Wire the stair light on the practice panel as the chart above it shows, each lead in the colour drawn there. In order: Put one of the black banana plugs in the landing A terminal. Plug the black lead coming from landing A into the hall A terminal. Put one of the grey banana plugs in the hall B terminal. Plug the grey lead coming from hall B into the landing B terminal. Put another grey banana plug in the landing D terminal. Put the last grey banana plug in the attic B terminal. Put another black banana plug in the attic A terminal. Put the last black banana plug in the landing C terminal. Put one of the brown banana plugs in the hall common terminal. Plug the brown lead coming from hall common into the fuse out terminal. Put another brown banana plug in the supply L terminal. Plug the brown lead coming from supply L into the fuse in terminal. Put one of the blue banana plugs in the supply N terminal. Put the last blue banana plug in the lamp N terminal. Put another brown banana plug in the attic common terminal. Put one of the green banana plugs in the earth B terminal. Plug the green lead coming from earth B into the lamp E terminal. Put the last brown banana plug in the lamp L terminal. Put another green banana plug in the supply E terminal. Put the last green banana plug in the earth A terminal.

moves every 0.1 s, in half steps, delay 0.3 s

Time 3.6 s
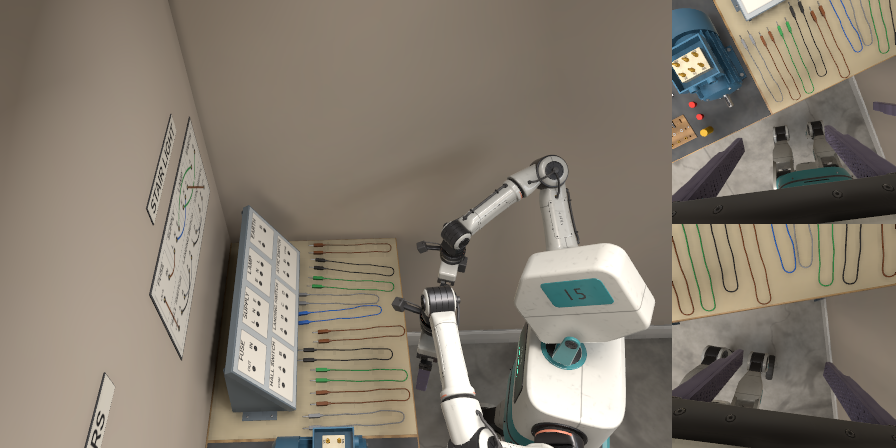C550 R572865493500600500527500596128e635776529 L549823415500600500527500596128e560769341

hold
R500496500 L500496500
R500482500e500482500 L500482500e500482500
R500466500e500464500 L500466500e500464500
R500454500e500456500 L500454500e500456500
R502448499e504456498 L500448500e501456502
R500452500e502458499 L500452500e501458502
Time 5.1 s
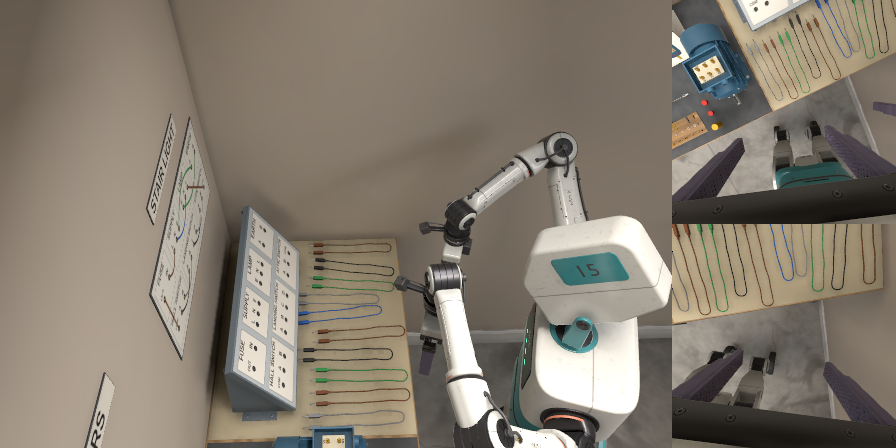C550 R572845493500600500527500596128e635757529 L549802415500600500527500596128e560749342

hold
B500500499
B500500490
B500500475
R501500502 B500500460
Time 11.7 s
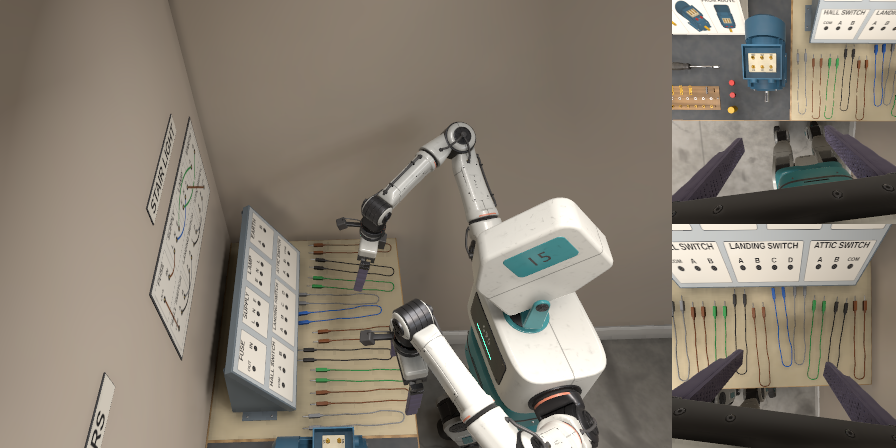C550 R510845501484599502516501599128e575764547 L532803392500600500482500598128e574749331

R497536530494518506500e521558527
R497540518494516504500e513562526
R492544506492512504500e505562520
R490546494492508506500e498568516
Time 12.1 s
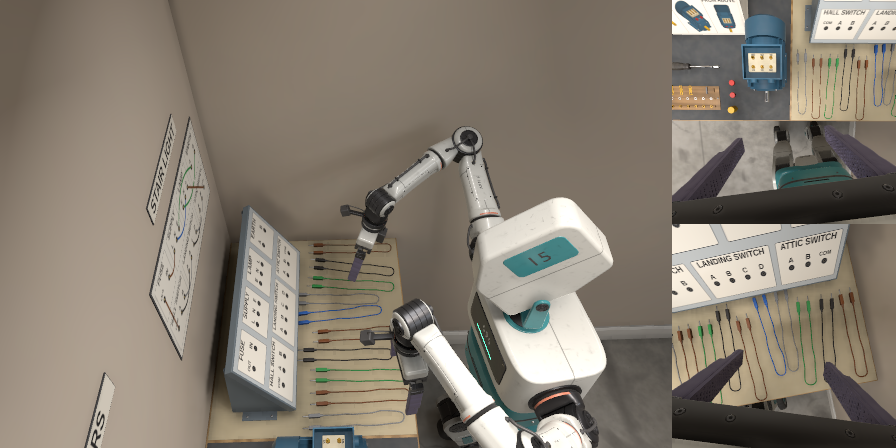C550 R509851511478598499531508595128e583774555 L532803392500600500482500598128e574749331

R487546480494506506500e488570512
R485544468494502506500e476568505
R481540459494500506500e468562501
R477534451496496506500
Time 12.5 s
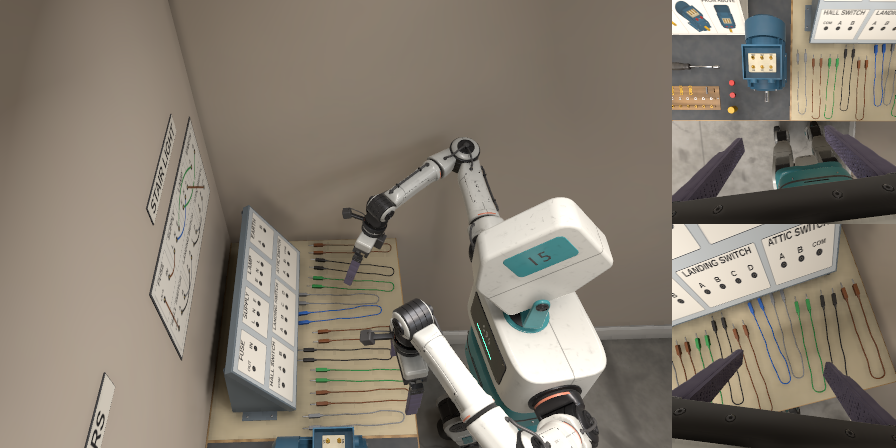C550 R507861511474596495539515591128e584789559 L532802392500600500482500598128e574749331

R476530443498492508500
R476524439500490508500e450542487
R476516437502490510500e446530484
R472508437504488512500e445516482
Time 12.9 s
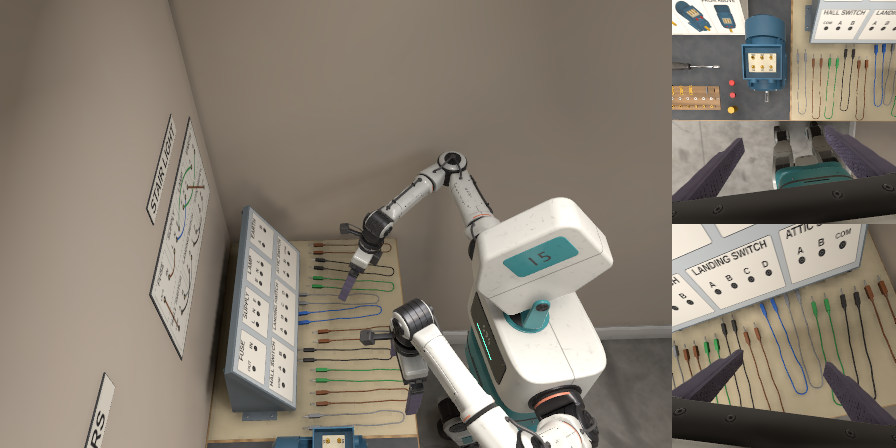C550 R502869501470595491537520591128e578802560 L532803392500600500482500598128e574749331

R474502439506486514500e445508478
R476498443506486514500e449500477
R476496447508486514500e449494475
R475492453510486516500e451490473
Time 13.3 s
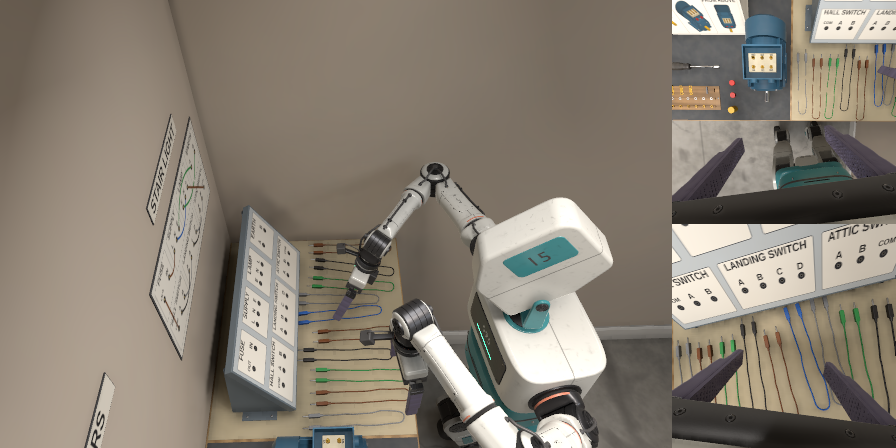C550 R496872485462592491525520595128e563810554 L532803392500600500482500598128e574749331

R477488459510486516500e457482475
R479486465510488516500e461480475
R479484471510490516500e465478477
R481484477510490516500e469474477 Le500500502
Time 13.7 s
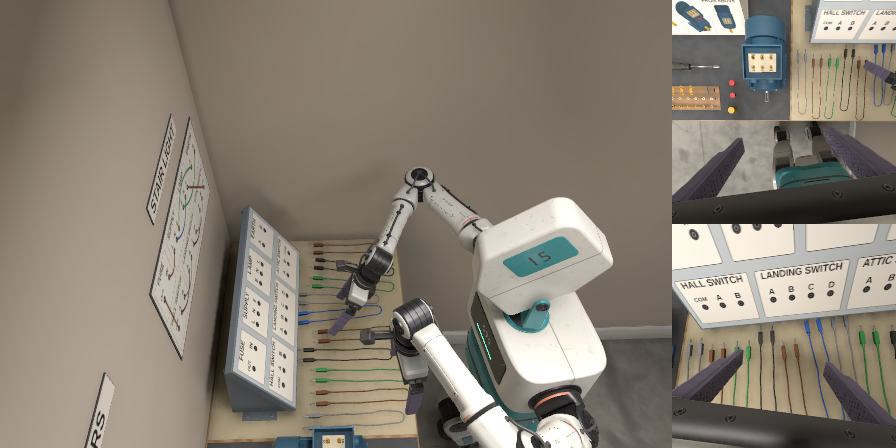C550 R491871475453588493513515598128e552807549 L532803392500600500482500598128e574749331

R481484481510490514500e475472479
R484484484510492512500e477474481
R486484488508494512500e484478484
R488486490506494510500e488480486
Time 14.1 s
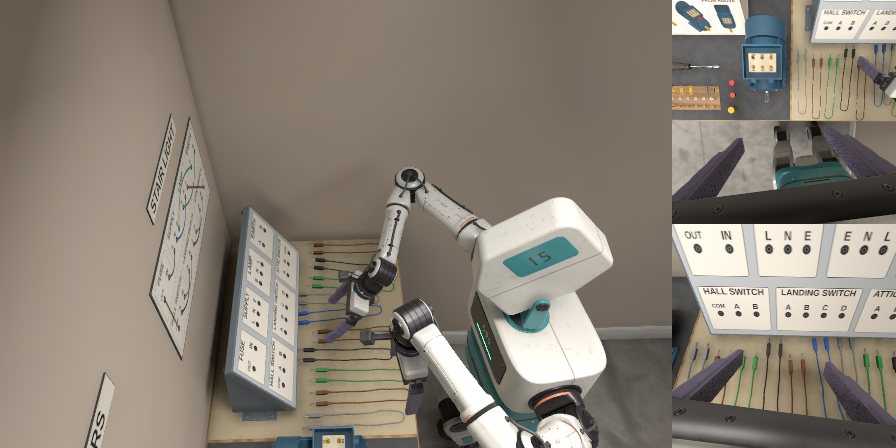C550 R487868470444583496505508600128e546803545 L532803392500600500482500598128e574749331

R490490494506496508500e490482488
R492492496506496506500e492486492
R496494498504498504500e496494496
Re498496498
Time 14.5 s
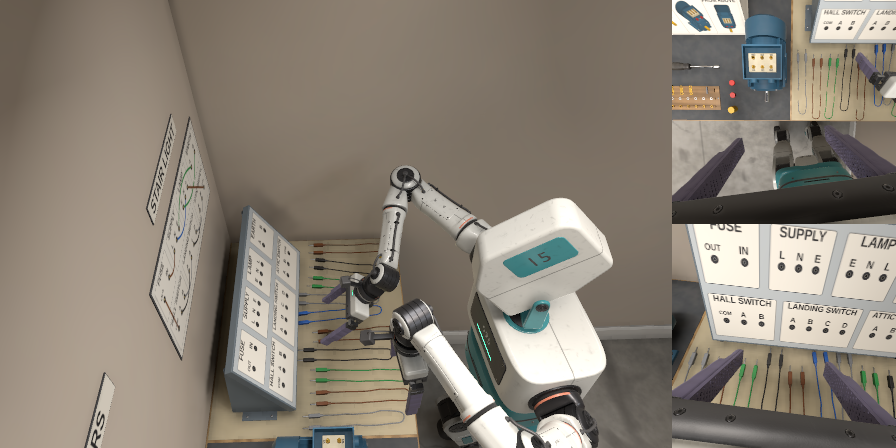C550 R483864467437578498499502600128e542797540 L532802392500600500482500598128e574749331

hold
hold
hold
hold
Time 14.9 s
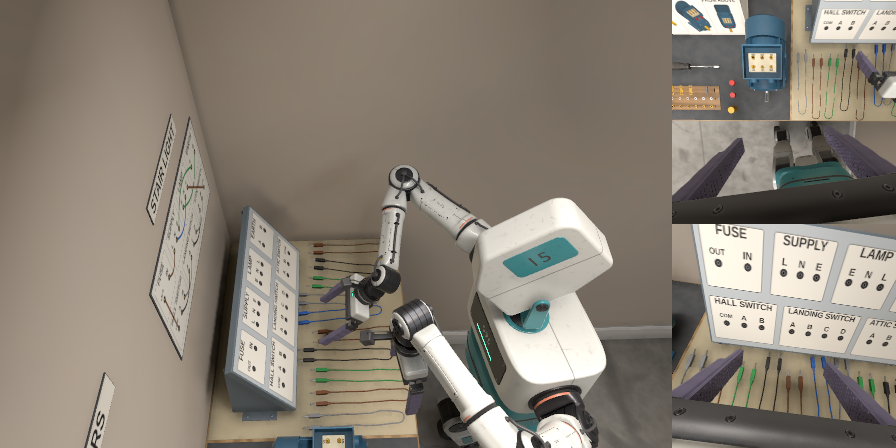C550 R483863467436577499498500600128e541796539 L532802392500600500482500598128e574749331

R496512498500500500460
R492526498500500500460
R486544500500498500460
R480562501500498500460
R474576499498500500460
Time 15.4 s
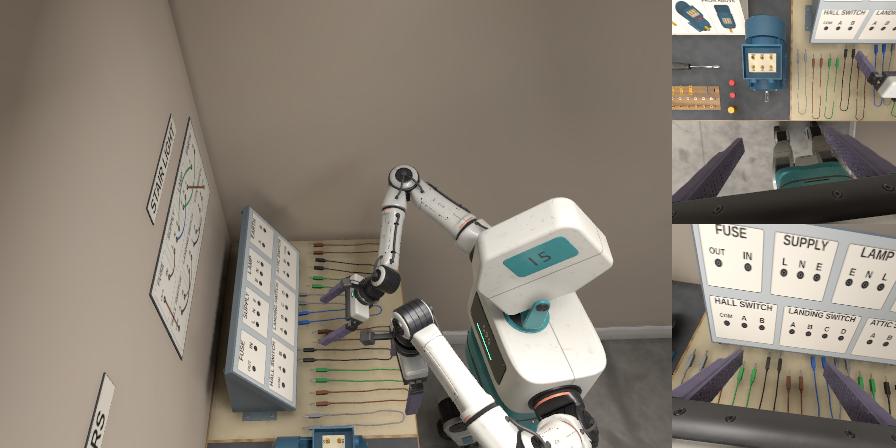C550 R482865466436577499498500600128e540797539 L532803392500600500482500598128e574749331

R472584497498500500460e479528481
R476578499500498502460
R480564499500498502476
R486546500500500500500
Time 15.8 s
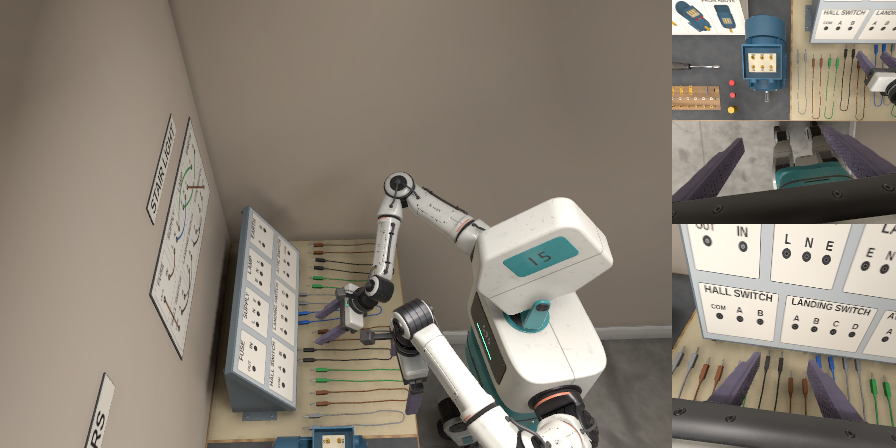C550 R478877466436577499498500600063e538802537 L532803392500600500482500598128e574749331

R490528500
R496512500
hold
R500500500
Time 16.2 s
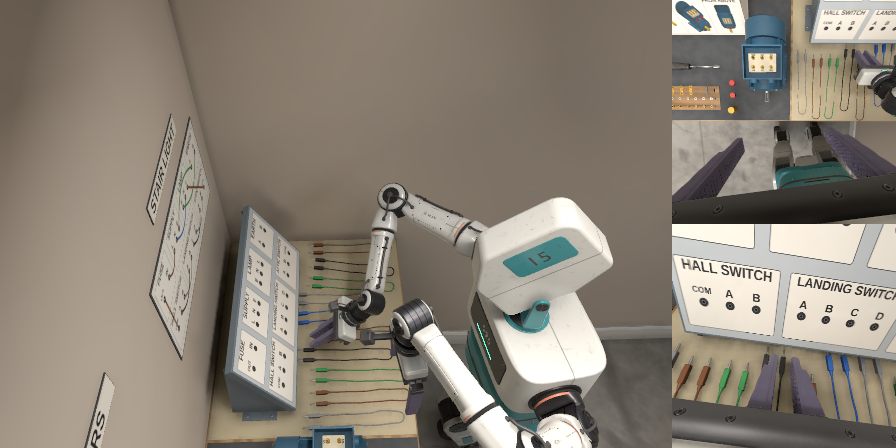C550 R473893466436577498497500600020e535809532 L532803392500600500482500598128e574749331

hold
R498502500
R496512500
R492522498
R488534498
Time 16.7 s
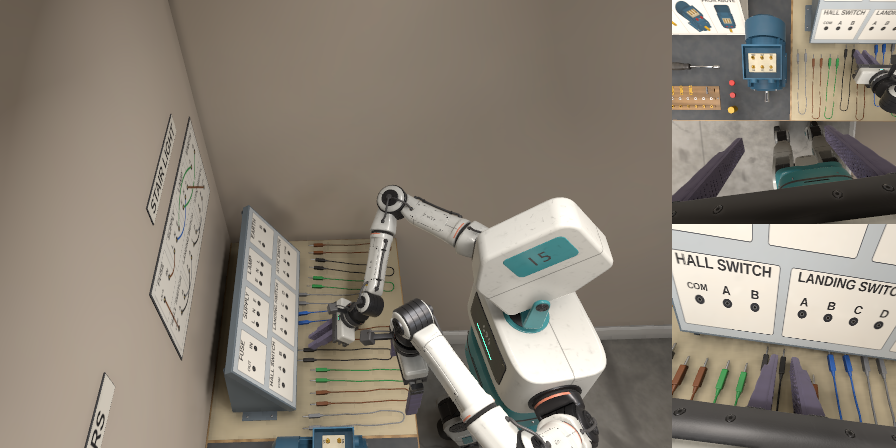C550 R473894466436577498497500600020e535809532 L532803392500600500482500598128e574749331

R484540498500498502500
R490538498e494514490
R494528498
R498514500
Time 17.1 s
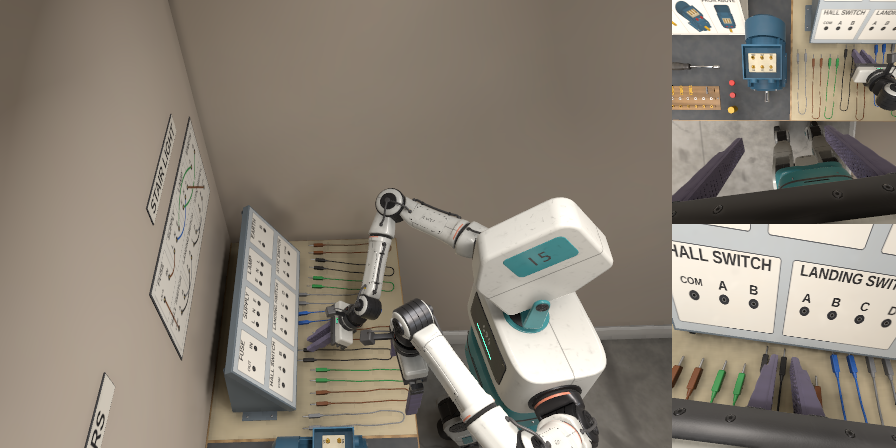C550 R471898466436577498497500600020e534811531 L532803392500600500482500598128e574749331

R500504500
R500500500
R500500500500500500480
hold
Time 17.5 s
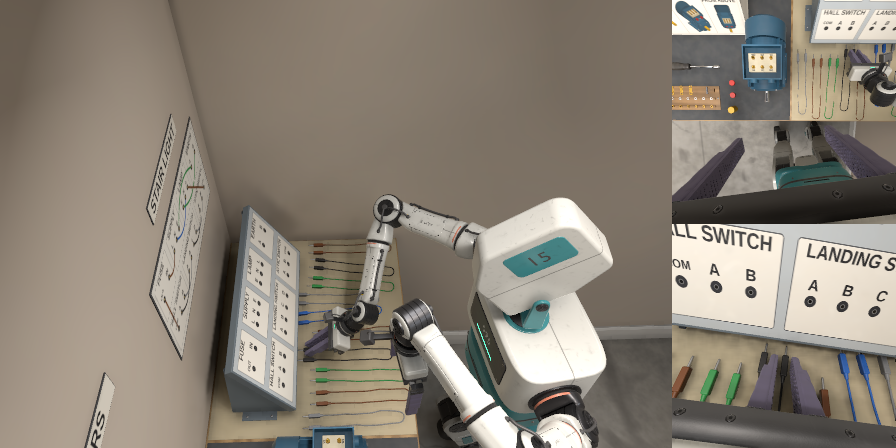C550 R470905466435576498496500600020e532814529 L532803392500600500482500598128e574749331

hold
hold
hold
hold
hold
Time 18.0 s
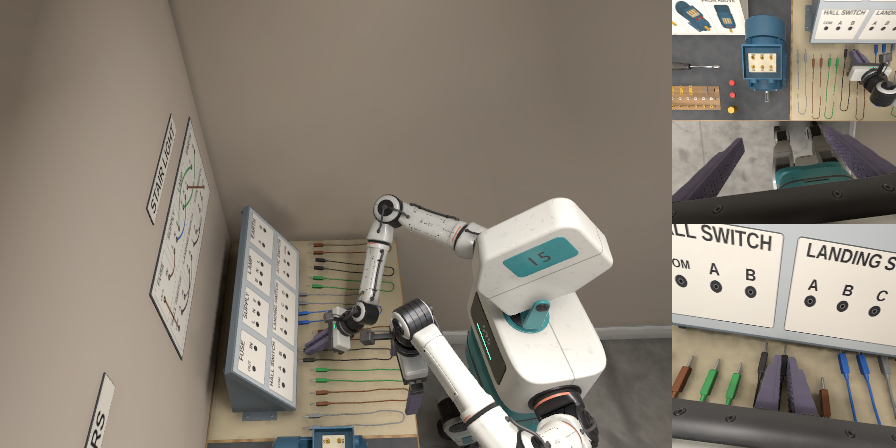C550 R470905466435576498496500600010e532814529 L532803392500600500482500598128e574749331

hold
R512488500
R524474501
R534458505500500496500
R536446507500500488500
R516442510501500476500e506448512
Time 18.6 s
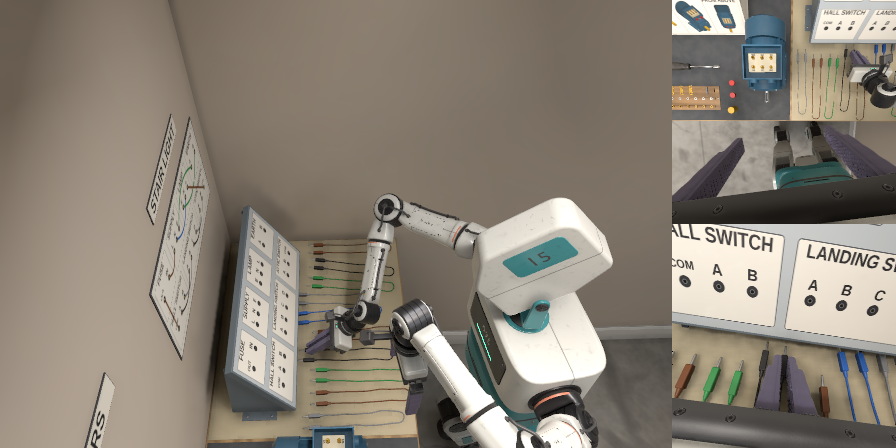C550 R472902466435576498496500600010e533813530 L532803392500600500482500598128e574749331

R488442512503500464500e498440500 Le500500498
R470438513503500454500e494456492
R462436511501500452500
R458452509501500458500
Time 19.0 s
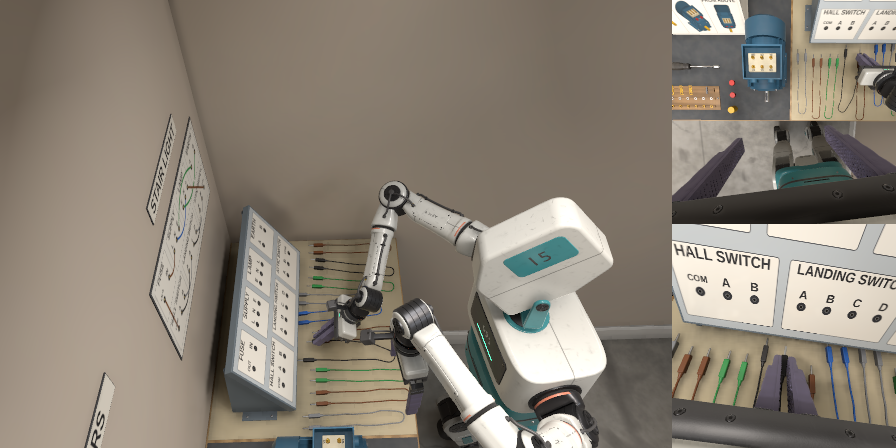C550 R476891468445584498496500600010e536806534 L532802392500600500482500598128e574749331

R454472503501500466500
R460494501499500480500
R470508501500500492500
R484508502
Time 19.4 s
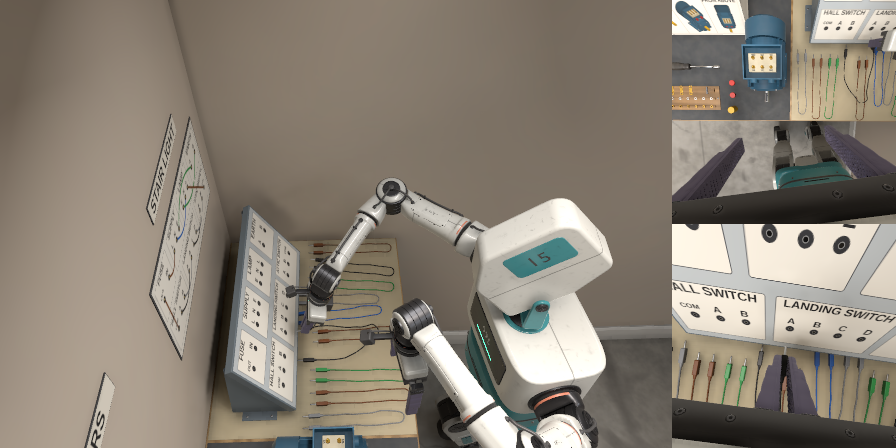C550 R466879470478598499496500600010e530798526 L532802392500600500482500598128e574749332

hold
R500500500
hold
hold
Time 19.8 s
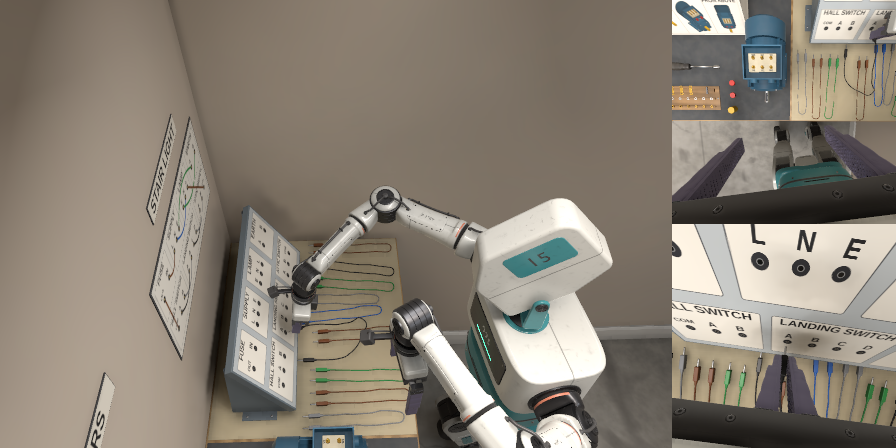C550 R462880470482598499496501600010e528799522 L532803392500600500482500598128e574749331

R496502502
R492504502500500498500
R486508500
R482510501
R482512499
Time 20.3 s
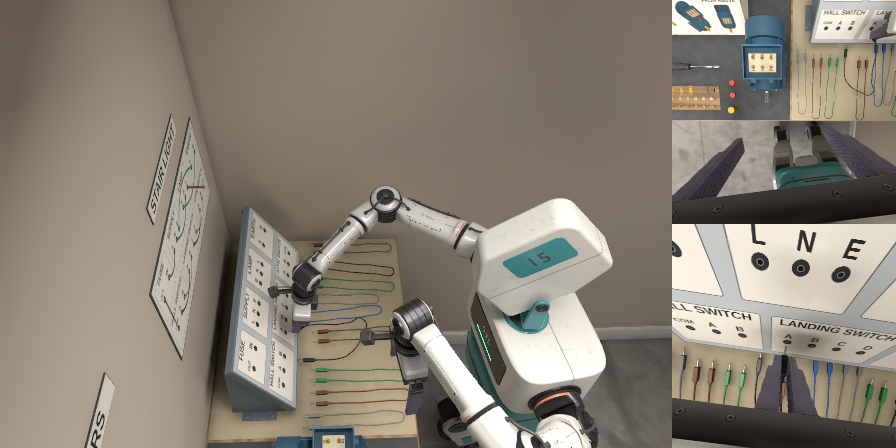C550 R462880471482598499496500600010e528799522 L532803392500600500482500598128e574749331

R480512499500500502500
R476516499500500506500
R476516499500500508500
R480514499
